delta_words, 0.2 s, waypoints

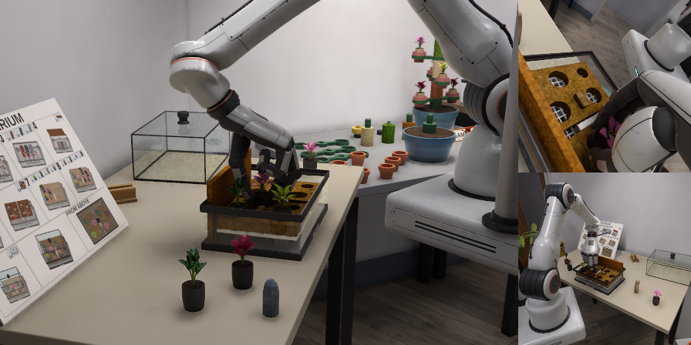R 8 438 1262, 0 100 0, 97 0 25, 29, tips 21 40 176, 33 90 178, 9 91 178, -15 61 79, -31 60 72. Base. Camera 526, 0 30 95, 100 0 0

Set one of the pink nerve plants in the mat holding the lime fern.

R up 1 close 1t501499500r500500500l501499500 B500500500
